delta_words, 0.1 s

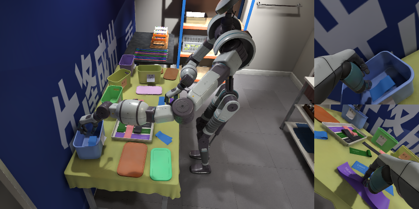R 141 1081 1342, -1 100 0, -100 -1 -8, 0, tips 23 54 150, 29 71 155, 4 65 153. L -416 979 928, -12 99 0, 99 12 -3, 22, tips 22 -37 153, 30 -79 154, 6 -79 155. Base. Camera 1125, 2 63 78, 100 -2 0

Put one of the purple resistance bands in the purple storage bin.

R left 15 up 54 away 1 tipaway 0t506540477i499465482m503487492 L right 15 up 40 away 2 ccw 1t500501500i500500500m500500500 B500500500
